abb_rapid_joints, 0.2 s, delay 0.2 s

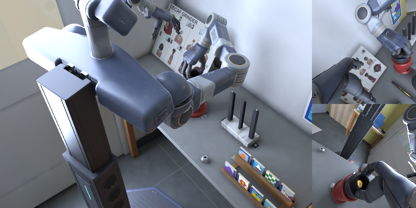R joints 2 81 -84 44 112 -105 -115, 478 -1 983, 0 0 -100, -94 34 0, 49, tips 16 14 125, 25 77 125, 6 79 125, -10 42 56, -22 42 51. L joints 49 68 -55 100 68 -88 3, 516 189 1094, 0 0 -100, -83 56 0, 96, tips 15 12 123, 21 -106 124, 4 -106 125, -13 -107 122, -28 -104 102. Torso joints 623. Base. Camera -432 -672 1981, 48 50 -72, 65 -75 -8
T_ROB_R: MoveAbsJ [2.0,81.5,-83.5,44.1,112.4,-105.0,-114.5], vmax, fine, tool0;
T_ROB_R: g_MoveTo 48.7;
T_ROB_R: Set_thumb [16.4,14.3,124.6];
T_ROB_R: Set_index [24.7,77.4,125.4];
T_ROB_R: Set_middle [5.7,78.6,125.4];
T_ROB_R: Set_ring [-10.5,42.5,56.0];
T_ROB_R: Set_little [-22.0,42.0,51.2];
T_ROB_L: MoveAbsJ [48.6,68.2,-55.4,99.8,67.7,-88.5,3.1], vmax, fine, tool0;
T_ROB_L: g_MoveTo 96.0;
T_ROB_L: Set_thumb [15.0,12.0,123.1];
T_ROB_L: Set_index [21.1,-105.7,124.2];
T_ROB_L: Set_middle [4.0,-106.2,125.3];
T_ROB_L: Set_ring [-12.5,-106.9,121.5];
T_ROB_L: Set_little [-28.1,-104.4,102.2];
Set_torso [623.3];
Set_base [0.0,0.0,0.0];

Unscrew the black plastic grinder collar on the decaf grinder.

T_ROB_R: MoveAbsJ [8.8,80.6,-83.5,52.6,114.7,-95.3,-97.7], vmax, fine, tool0;
T_ROB_R: g_MoveTo 59.2;
T_ROB_R: Set_thumb [15.9,8.4,124.7];
T_ROB_R: Set_index [24.1,83.7,125.5];
T_ROB_R: Set_middle [5.7,84.8,125.9];
T_ROB_R: Set_ring [-10.6,42.1,56.8];
T_ROB_R: Set_little [-21.3,41.1,52.0];
T_ROB_L: MoveAbsJ [48.6,68.4,-55.3,99.9,67.9,-88.7,3.3], vmax, fine, tool0;
Set_torso [621.9];
Set_base [0.1,0.1,0.0];
